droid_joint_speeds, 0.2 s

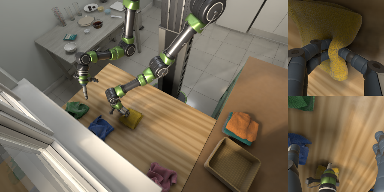R joints 12 11 106 20 -82 152, 570 -292 987, 0 0 -100, -94 -33 0, 126, tips 0 -76 146, 12 74 147, -12 74 147. L joints -33 33 46 7 -74 125, 547 -31 820, -3 53 -85, 5 -85 -53, 7, tips 0 11 142, 12 -13 145, -12 -14 145. Torso joints 708. Base. Camera 820 407 1833, -40 -35 -85, -57 82 -7

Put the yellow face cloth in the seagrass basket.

[-0.01, 0.00, 0.01, 0.00, 0.00, 0.01, 0.00, 0.000, 0.000, 0.000, 0.000, 0.000, 0.000, 0.000, 0.000, 0.000, 0.02, -0.11, 0.30, 0.02, -0.15, 0.00, 1.00, 0.000, 0.000, 0.000, 0.000, 0.000, 0.000, 0.000, 0.000, 0.000, 0.000, 0.000, 0.000, 0.00]
